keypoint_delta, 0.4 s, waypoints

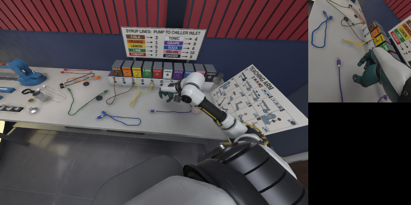R 66 460 420, -7 99 12, -80 -13 58, 16, tips 15 25 124, 16 68 126, 6 44 74, -10 40 66, -21 39 60. Base. Head -25 48. Camera 600, 0 76 65, 100 -1 0

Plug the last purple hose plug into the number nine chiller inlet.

R488500501506500498498500503t500500500i500500500m500500499r500500500l500500500 B532556501
